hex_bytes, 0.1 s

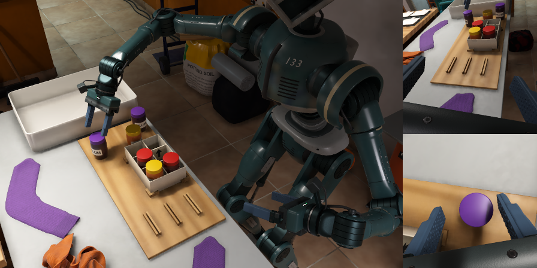R -349 857 1030, -30 87 -39, -80 0 60, 68. L 148 757 632, -74 29 60, 66 41 63, 110. Base. Camera 993, 0 65 76, 100 0 0

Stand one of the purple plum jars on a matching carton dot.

7F68048107F380080961F800800800800800800000800800800
